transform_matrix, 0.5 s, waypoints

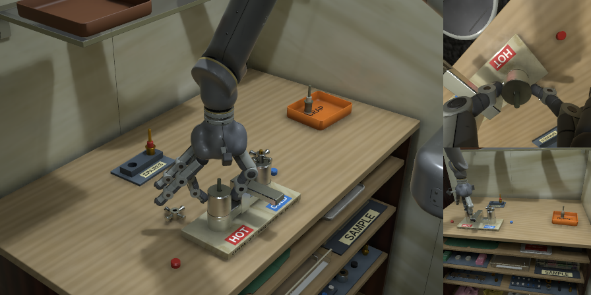R 584 58 106, 0 0 -100, 71 70 0, 47, tips 0 -37 176, 30 124 157, 0 33 178, -30 123 158. Camera -88 923 860, 53 -68 -51, -79 -61 0
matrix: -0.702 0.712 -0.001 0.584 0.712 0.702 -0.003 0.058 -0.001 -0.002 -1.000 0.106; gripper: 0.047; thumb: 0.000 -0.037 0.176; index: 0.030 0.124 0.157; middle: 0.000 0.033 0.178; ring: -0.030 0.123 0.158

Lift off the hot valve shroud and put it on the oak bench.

matrix: -0.702 0.712 -0.001 0.584 0.712 0.702 -0.002 0.058 -0.001 -0.003 -1.000 0.144; gripper: 0.029; thumb: 0.000 -0.010 0.167; index: 0.030 0.109 0.169; middle: 0.000 -0.005 0.163; ring: -0.030 0.109 0.170
